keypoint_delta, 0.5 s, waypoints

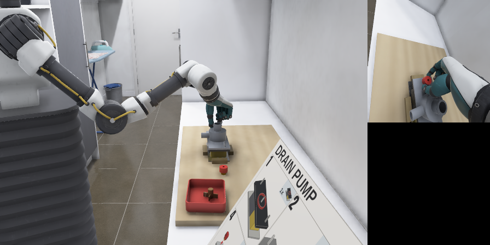R 106 408 1107, 0 100 0, 61 0 79, 13, tips 15 27 125, 15 67 126, 6 44 74, -10 40 66, -21 39 60. Base. Camera 1390, -1 33 94, 100 3 0

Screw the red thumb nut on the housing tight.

R500501500509499511495499488t503530489i505470489m500500497r500500497l500500497 B500500500
